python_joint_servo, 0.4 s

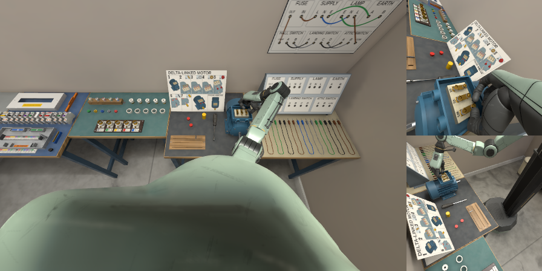R joints 15 40 64 33 -91 -67, 736 -58 188, -2 -3 -100, 56 83 -4, 4, tips 19 39 128, 28 71 130, 8 53 87, -14 50 77. Torso joints 752. Base. Camera 92 20 914, 46 15 -88, 31 -95 0
arm.servo_j([0.263, 0.691, 1.122, 0.570, -1.583, -1.162])
arm.gripper.move(0.004)
arm.move_thumb(0.019, 0.039, 0.128)
arm.move_index(0.028, 0.071, 0.130)
arm.move_middle(0.008, 0.053, 0.087)
arm.move_ring(-0.014, 0.050, 0.077)
torso.move(0.752)
base.move(0.000, 0.000, 0.000)

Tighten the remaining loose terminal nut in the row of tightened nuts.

arm.servo_j([0.263, 0.690, 1.124, 0.570, -1.583, -1.162])
arm.gripper.move(0.000)
arm.move_thumb(0.014, 0.049, 0.127)
arm.move_index(0.032, 0.062, 0.130)
arm.move_ring(-0.014, 0.050, 0.076)
